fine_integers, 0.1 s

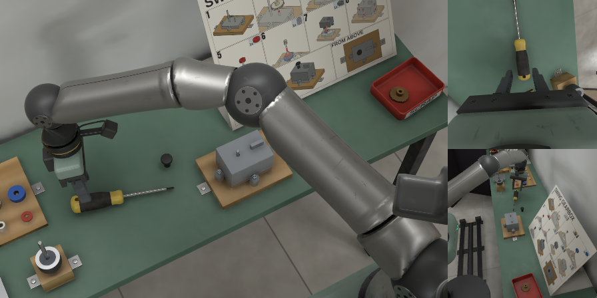R 533 394 63, -22 -4 -98, -94 29 20, 42. Camera -165 480 1331, 44 -25 -86, -47 -88 1
53285,39375,6325,17593,-23538,-1469,4210

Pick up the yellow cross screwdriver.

53433,39891,6224,18140,-23163,-1564,4210
